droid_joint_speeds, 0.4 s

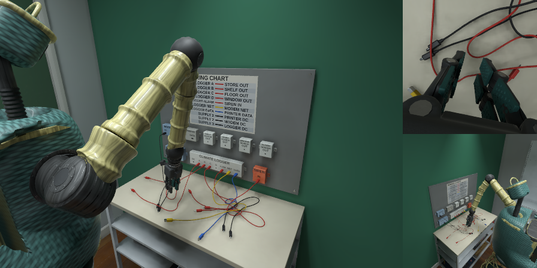R joints 130 5 21 121 -54 -9 -13, 606 -37 99, 6 21 -97, 96 -26 1, 28. Torso joints 708. Camera -180 -747 766, 79 52 -34, 54 -84 -2

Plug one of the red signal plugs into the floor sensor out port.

[-0.15, 0.07, -0.01, -0.50, 0.32, -0.47, 0.15, 0.75, 0.002]
